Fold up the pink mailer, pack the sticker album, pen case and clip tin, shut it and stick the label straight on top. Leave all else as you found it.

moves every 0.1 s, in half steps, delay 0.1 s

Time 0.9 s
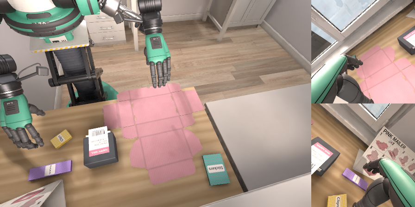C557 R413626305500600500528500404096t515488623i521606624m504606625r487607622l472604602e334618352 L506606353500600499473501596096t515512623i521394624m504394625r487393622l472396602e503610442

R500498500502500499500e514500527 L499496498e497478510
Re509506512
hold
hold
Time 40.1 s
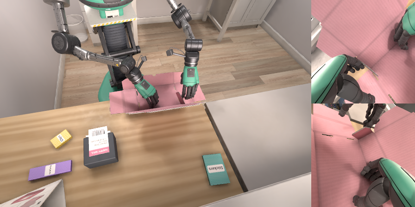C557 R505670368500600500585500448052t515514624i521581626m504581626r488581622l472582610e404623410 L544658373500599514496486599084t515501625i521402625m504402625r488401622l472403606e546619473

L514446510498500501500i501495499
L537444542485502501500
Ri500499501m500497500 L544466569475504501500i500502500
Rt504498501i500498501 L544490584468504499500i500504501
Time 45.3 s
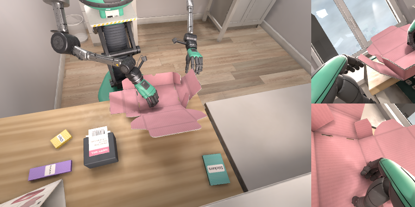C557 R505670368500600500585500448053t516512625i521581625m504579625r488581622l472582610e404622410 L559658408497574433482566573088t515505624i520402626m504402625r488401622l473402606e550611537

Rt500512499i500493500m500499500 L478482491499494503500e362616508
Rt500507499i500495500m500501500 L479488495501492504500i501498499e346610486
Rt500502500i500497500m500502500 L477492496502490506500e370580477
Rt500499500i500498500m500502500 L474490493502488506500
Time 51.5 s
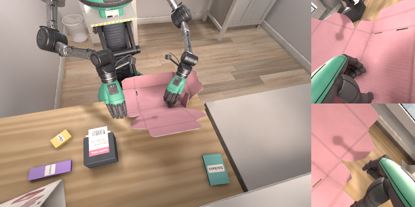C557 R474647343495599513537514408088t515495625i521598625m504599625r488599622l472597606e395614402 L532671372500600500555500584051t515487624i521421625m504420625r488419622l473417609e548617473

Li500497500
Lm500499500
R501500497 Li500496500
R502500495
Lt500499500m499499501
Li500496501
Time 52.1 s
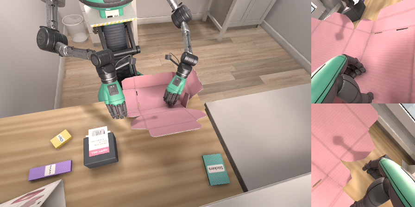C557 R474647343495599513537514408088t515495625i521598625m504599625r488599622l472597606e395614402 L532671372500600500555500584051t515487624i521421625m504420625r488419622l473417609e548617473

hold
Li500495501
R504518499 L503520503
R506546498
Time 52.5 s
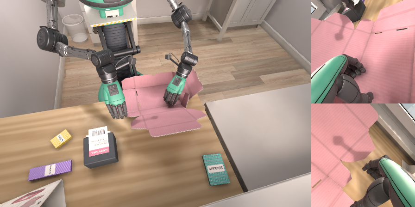C557 R474648343495599513537514408088t515495625i521598625m504599625r488599622l472597606e396614402 L532671372500600500555500584051t515487624i521421625m504420625r488419622l473417609e548617474

R508570499 L501522504m500499501
R511580500500498500500 Li501494501
R511562517
R508520546 Li501493500
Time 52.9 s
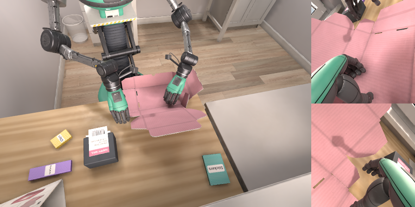C557 R476662345495599513538514408088t515495625i521598625m504599625r488599622l472597606e397618406 L532671372500600499555501584051t515487624i521421626m504420625r488419622l473417609e548617474

R512486566
R521472569e492508507
R538474563e513504500 Lt500499501i500495500
R556478548i503497501 Lm500498501
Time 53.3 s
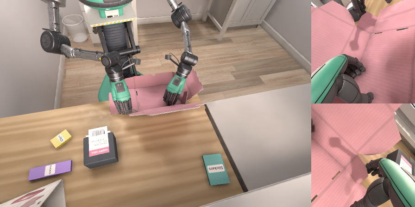C557 R480657358496599512537513408089t515495625i519600625m504599625r488599622l472597606e395620408 L532671372500600499555500584053t515487624i521418625m504420625r488419622l473417609e548617474

R543468529 L503522503
R509446512i502498501 Li500498500
R475440513495498498500 Lt500499500m500499500
R455454534485498493500 Lt500494499i499503500m500501500
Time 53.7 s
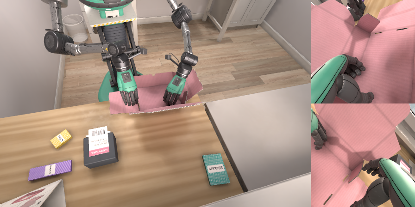C557 R482648363496599510538511408088t515495625i522597626m504599625r488599622l472597606e396620407 L532671372501600500555500584054t515487625i522416625m504420625r488419622l473417609e548617473

R447478552475496490500i500501500 Lt500490499i499506500m500502500
R450498561470496488500 Lt500487499i499507500m500503500
R455514563470496488500
R456520565470494488500e407504549 Lt501490499m500501500
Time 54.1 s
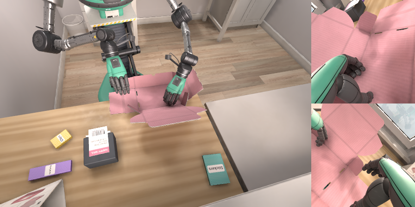C557 R472645374505599489540488409088t515495625i522598626m504599625r488599622l472597606e377624415 L532671372500600500555500584048t515483624i521417625m504422625r488419622l473417609e548617473

R458522565470494488500e408496551 Lt501496499
R458522566469496486500e414492555 Lt500499500m500499500
R463532569469496486500e426494559 Lt500502500i500504500m500498500
R473544572469496486500e442500562 Lt500502500i500503500
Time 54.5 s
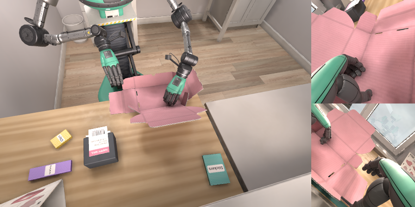C557 R463650388516593467540463416088t515495625i522598626m504599625r488599622l472597606e359622426 L532671372500600500555500584045t515481624i521419625m504422625r488419622l473417609e548617473

R487558575470496488500e463510562 Lt500503500
R498572575472498489500e488522560 Li500502500
R507580570474500488500e505528554 Lt500503501m500499500
R512582562477500489500
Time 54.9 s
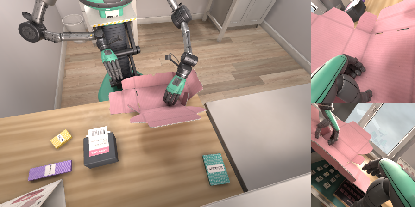C557 R462663403525582449536443426088t515495625i522598626m504599625r488599622l472597606e355626439 L532671372500600499555501584046t515481623i521419625m504421625r488419622l473417609e548617473

R517566528482498492500 Lt500504501
R521540477
R529506445497500499500 Li500501500
R540474441 Lm500499500
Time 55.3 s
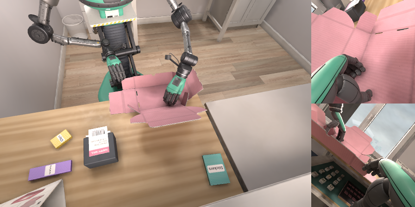C557 R466672402529576442534435432088t515495625i522598626m504598625r488599622l472597606e360630441 L532671372500600500555500584046t515481624i521419625m504421625r488419622l473417609e548617473

R552462455
R564466472
R545468494i500503499e534514489
R499462522e490494497
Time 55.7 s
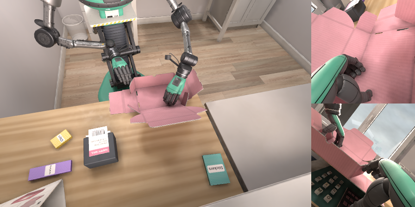C557 R476664396528576442534436431087t515495625i520596626m504598625r488599622l472597606e368634438 L532671372500600500555500584047t515481624i521419625m504420625r488419622l473417609e548617473

R452478526499494498500i501504499
R425516511497490497500i501503499
R416550492495486498500i500500499
R417566484495484498500i500499500
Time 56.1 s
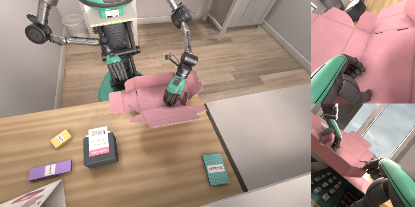C557 R463666399533575442537433435089t515495625i521599625m504599625r488599622l472597606e354625438 L532671372500600500555500584047t515481624i521419625m504420625r488419622l473417609e548617473

R420570478495484498500
R421572478495484498500e461456487
R438576472495486498500e484476487
R463580463e509504490
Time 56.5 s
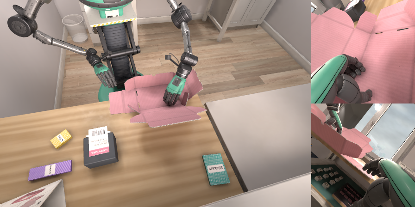C557 R448681394542571443543430443088t515495625i521599625m504599625r488599622l472597606e346616436 L532671372500600500555500584047t515481624i521419625m504420625r488419622l473417609e548617473

R488558451499498498500
R506518442
R512472451
R509436479502504499500
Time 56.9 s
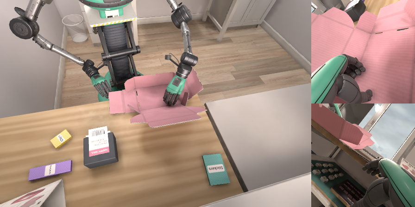C557 R447686384543570443542429444088t515495625i521599625m504598625r488599622l472597606e349618433 L532671372500600500555500584047t515481624i521419625m504420625r488419622l473417609e548617473

R514418503504512499500
R526416514507518495500
R540422515508524493500
R552428515507528491500e530536506
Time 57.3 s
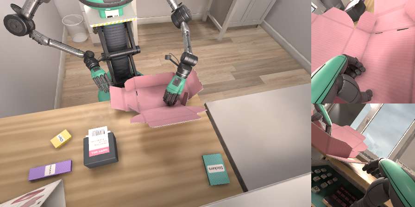C557 R451669386538571442533430436087t515495625i521597626m504598625r488599622l472597606e347616434 L532671372500600500555500584047t515481624i521419625m504420625r488419622l473417609e548617473

R561436516509530490500
R568442518511528490500i500502500
R573452520511528490500i500503500
R579466518509530490500i500503499
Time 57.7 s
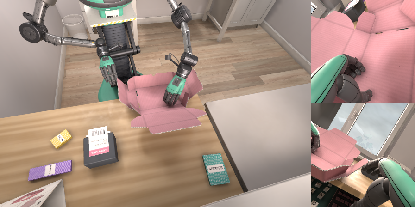C557 R464656390531574440513434426088t515495625i521597626m504598625r488599622l472597606e360629437 L532671372500600500555500584047t515481624i521419625m504420625r488419622l473417609e548617473

R580484515509530490500i500503499e619566527
R581500511509530488500e620550524
R568504494505522492500
R549498471503512497500i502500500
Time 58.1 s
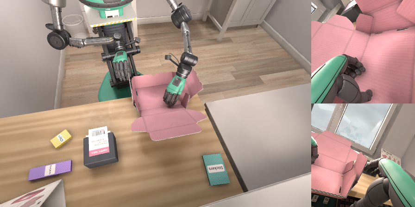C557 R480654392524575438492438422089t515495625i520601625m504598625r488599622l472597606e384640442 L532671372500600500555500584047t515481624i521419625m504420625r488419622l473417609e548617473

R532492454
R530486448i502499500
R536488459502498506500t501501500
R548490480505494513500
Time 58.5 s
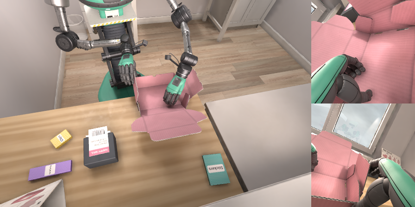C557 R486652383522576439491439421091t513493624i521599625m504599625r488599622l472598606e392640439 L532671372500600500555500584047t515481624i521419625m504420625r488419622l473417609e548617473

R550498492509492520500t503503500i501499500
R543508495516492526500
R532514501520490527500t504505501i502500501e538494486
R519518512523492523500
